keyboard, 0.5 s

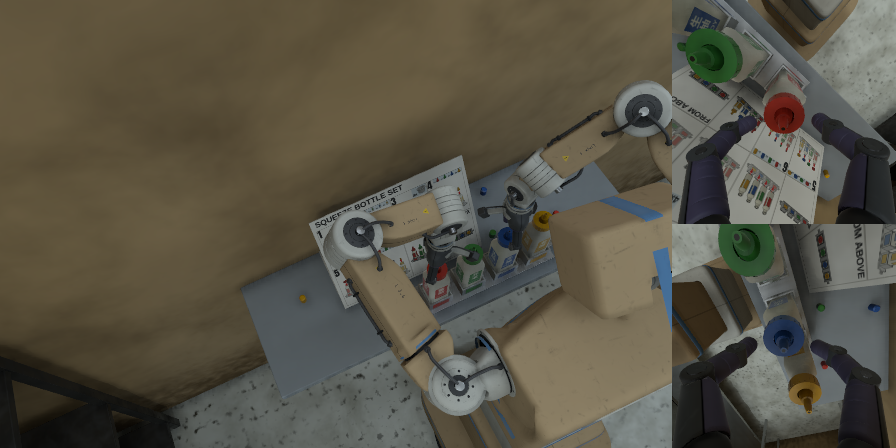R 256 1285 585, 0 100 0, -4 0 100, 56, tips 0 -37 146, 0 36 146. L 81 1286 508, 0 100 0, -39 0 -92, 58, tips 0 38 146, 0 -37 146. Base. Camera 2286, -11 89 44, 99 13 0

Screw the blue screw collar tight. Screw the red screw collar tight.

R> f18 L> a2 f18
